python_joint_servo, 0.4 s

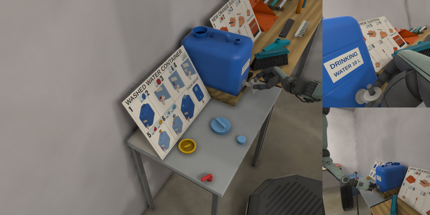R joints 30 -13 65 128 -25 -79, 487 -93 91, 72 41 -57, 58 -80 17, 19, tips 20 29 148, 20 80 150, 8 54 76, -14 51 67. Torso joints 834. Camera -21 787 935, 59 -38 -71, -62 -77 -10
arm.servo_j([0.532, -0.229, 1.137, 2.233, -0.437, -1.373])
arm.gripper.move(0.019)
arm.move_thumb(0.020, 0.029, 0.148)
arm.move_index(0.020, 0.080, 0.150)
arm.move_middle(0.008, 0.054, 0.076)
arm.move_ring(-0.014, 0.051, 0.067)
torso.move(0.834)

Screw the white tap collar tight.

arm.servo_j([0.528, -0.227, 1.131, 2.259, -0.441, -1.395])
arm.gripper.move(0.021)
arm.move_thumb(0.020, 0.028, 0.148)
arm.move_index(0.020, 0.082, 0.150)
arm.move_ring(-0.014, 0.050, 0.068)
